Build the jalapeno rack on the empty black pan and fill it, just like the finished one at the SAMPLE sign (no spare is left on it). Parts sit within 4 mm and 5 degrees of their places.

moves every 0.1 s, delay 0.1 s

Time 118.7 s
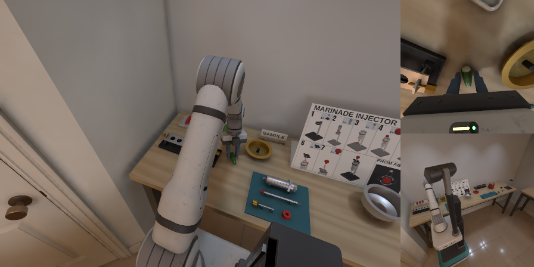C543 R537670391505595470599499515031e510550347 E433543

R500500500482500498500
R500500500483500497500
R500499499483500497500
R500499499484500498500
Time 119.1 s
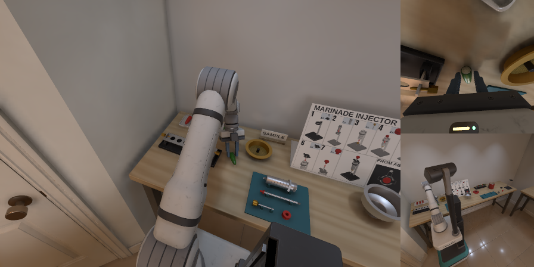C543 R537670391509584447599500515031e509561356 E433543

R500500500488500499500
R500500500492500499500
hold
hold
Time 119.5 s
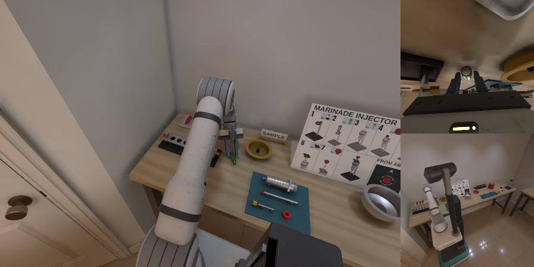C543 R537670391510574434599500515031e509568360 E433543

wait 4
R500500500500500500497
hold
hold
hold
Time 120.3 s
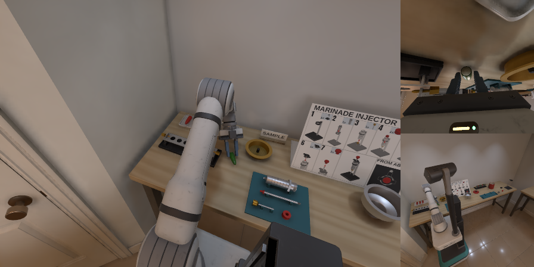C543 R537670391510574434599500515028e509568360 E433543

R500500500500500500497
hold
R500500500500500500497
hold
hold
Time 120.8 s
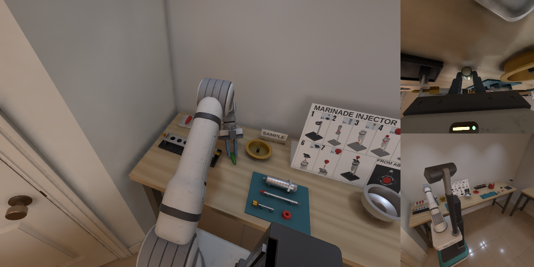C543 R537670391510574434599500515023e509568360 E433543

hold
hold
R500499500500500500497
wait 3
R500494500
R499486499501500500500
R496480498504499501500
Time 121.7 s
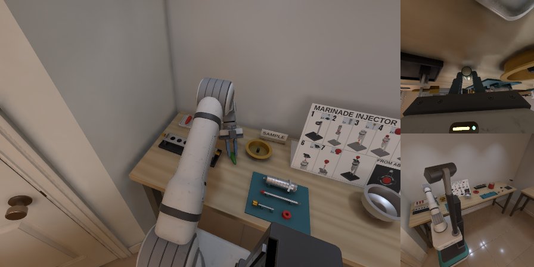C543 R537668391510574434599500515023e509566359 E433543

R493477496507498502500
R488479494511498502500
R484483493515497503500
R482485492517496504500
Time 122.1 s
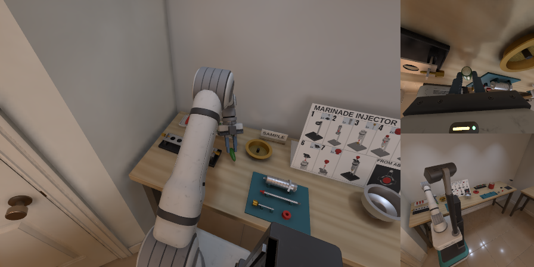C543 R533659389510583444598501518023e505551349 E433543

R483485492517496504500
R483485492517496504500
R482484493517496505500
R482484493518496505500
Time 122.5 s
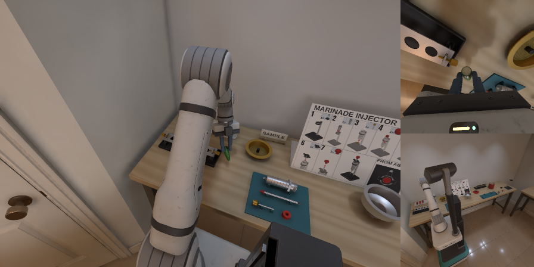C543 R526653385507594468597501525023e500536334 E433543

R482484492518496504500
R482483492517496504500
R482483493517496504500
R482483493517495505500
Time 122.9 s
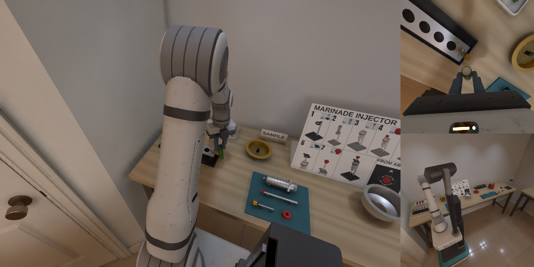C543 R518646382502600494595500531023e495525316 E433543

R480483492516495505500
R472487491513496508500
R463491491509495511500
R456495497508494513500
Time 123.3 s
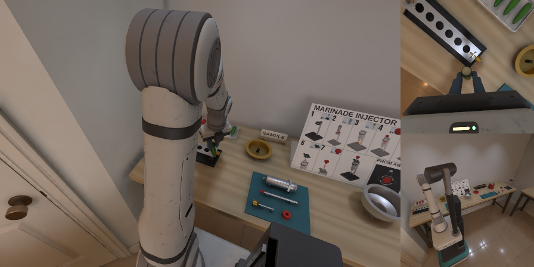C543 R507640378492598516593502537023e490519302 E433543

R451497504509493514500
R452498514511494512500
R456499524514495510500
R461502534515495508500
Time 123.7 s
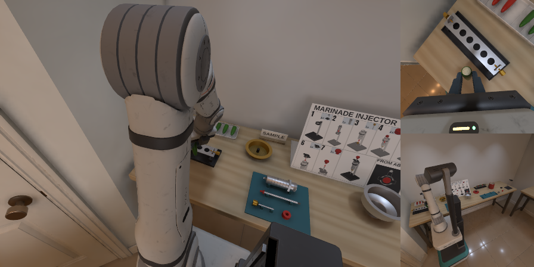C543 R487638382473592529588511546023e488519301 E433543

R465505541516496506500
R468508546516496505500
R469509547515496504500
R471510547515497504500
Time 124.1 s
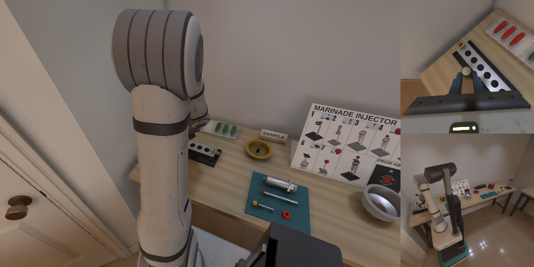C543 R473641399464581547584507554023e486523314 E433543

R474512542514497504500
R483516528509498502500
R492517513504499501500
R498511504
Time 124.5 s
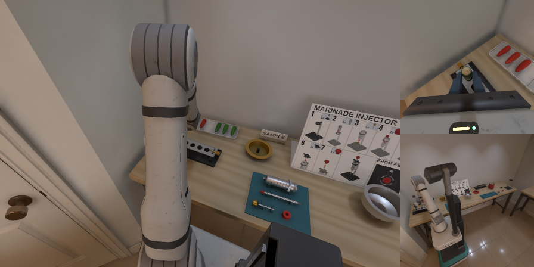C543 R464647413459572557582501557023e485529327 E433543

hold
hold
hold
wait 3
R499502500
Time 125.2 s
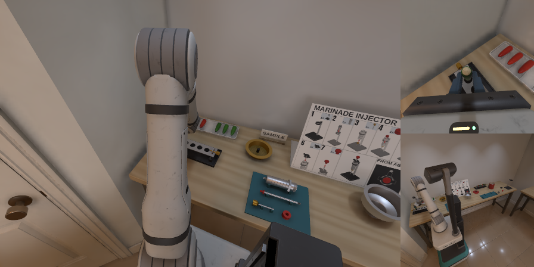C543 R464649413459571557582501557023e485530328 E433543

R499504500
R499508500501500500500
R500512499
R500515499
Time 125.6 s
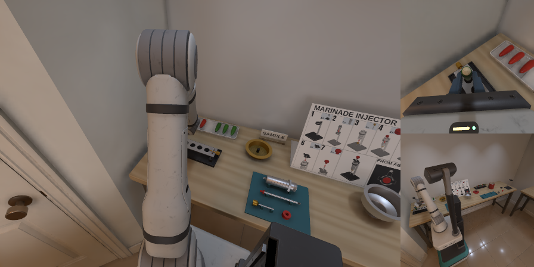C543 R463652413459570558582501557023e485532331 E433543

R500515500
R500512500
R500507500
R500503500
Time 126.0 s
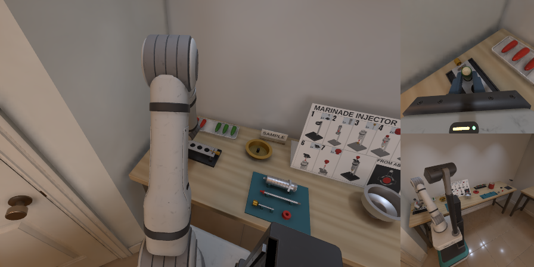C543 R463658413459570558582501557023e485534335 E433543

hold
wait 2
R500500500
R500501500
R500503500
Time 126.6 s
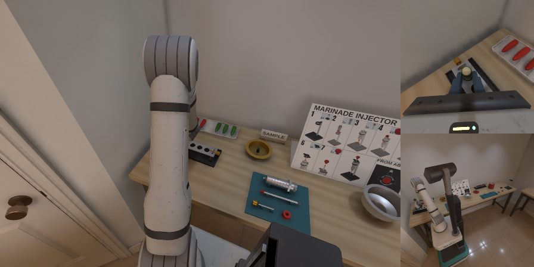C543 R463658413459570558582501557023e485535335 E433543

R500504500
R500504500
R500503500
R500503500
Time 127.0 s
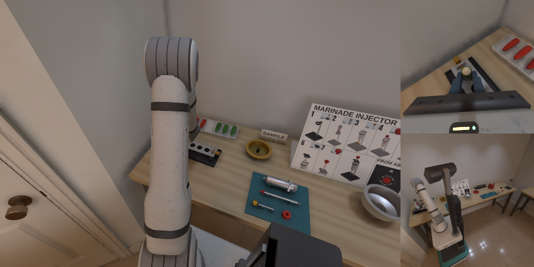C543 R463660413459570558582501557023e485536336 E433543

hold
R500501500
hold
hold
R500500500500499500508
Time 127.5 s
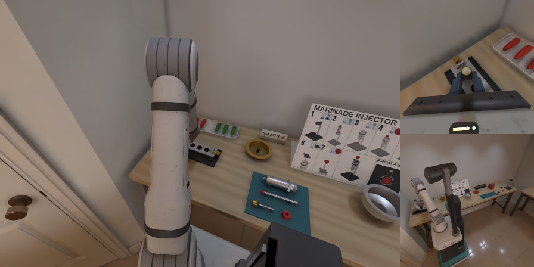C543 R463660413459570558582501557023e485536337 E433543

hold
hold
hold
hold
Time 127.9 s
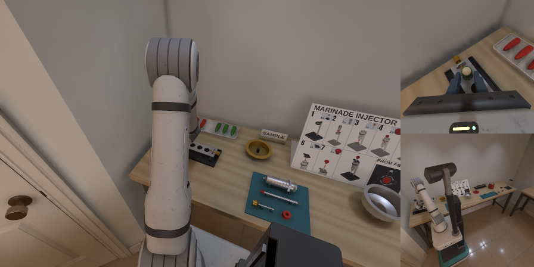C543 R463660413458570558581501558031e486536337 E433543

hold
hold
hold
hold
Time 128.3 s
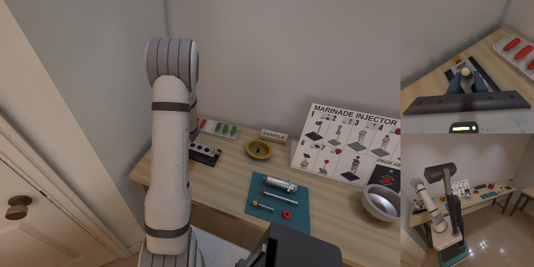C543 R463660413458570558581501558031e486536337 E433543

R500494500
R501486500499501500500
R505478502499502500500
R511475506498504501500
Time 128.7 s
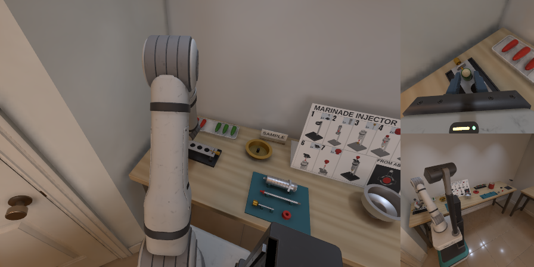C543 R464655414459571558582501557031e486533333 E433543

R523479513495508501500
R534486519492511502500
R536491522490513503500
R533494521489514503500
